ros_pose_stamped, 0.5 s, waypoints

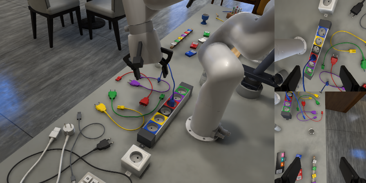R 441 -66 279, 15 52 -84, 97 9 23, 89. L 268 391 182, -35 3 -93, 87 39 -32, 89. Camera -61 905 627, 45 -61 -65, -78 -63 4
right_pose: {position: {x: 0.4414, y: -0.0665, z: 0.2794}, orientation: {x: -0.624, y: -0.729, z: -0.257, w: 0.116}}
right_gripper: {position: 0.0890}
left_pose: {position: {x: 0.2679, y: 0.3914, z: 0.1817}, orientation: {x: -0.546, y: -0.818, z: 0.089, w: 0.157}}
left_gripper: {position: 0.0890}

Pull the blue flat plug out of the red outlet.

left_pose: {position: {x: 0.2154, y: 0.3295, z: 0.1692}, orientation: {x: -0.356, y: -0.878, z: -0.077, w: 0.311}}
